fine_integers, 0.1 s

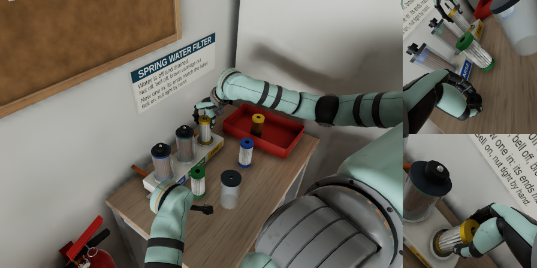R 590 21 120, 1 -3 -100, 92 39 0, 39, tips 13 11 105, 17 63 106, 3 62 106. L 385 245 40, 0 0 -100, -92 39 0, 21, tips 14 -23 104, 19 -56 105, 4 -58 104. Base. Camera -13 420 670, 65 -42 -64, -55 -84 -1
58998,2068,12035,17217,25944,-343,3880,1308,1111,10454,1736,6316,10587,301,6188,10614,38512,24478,3998,-17352,26189,16,2081,1356,-2343,10368,1858,-5602,10463,383,-5766,10445,0,0,0

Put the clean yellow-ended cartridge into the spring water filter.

59020,2064,11852,17352,25855,-371,4134,1303,965,10453,1736,6503,10572,303,6378,10599,38520,24495,3999,-17353,26190,17,615,1487,-4542,9569,1663,-4150,9942,416,-4927,10143,-2,-17,-3
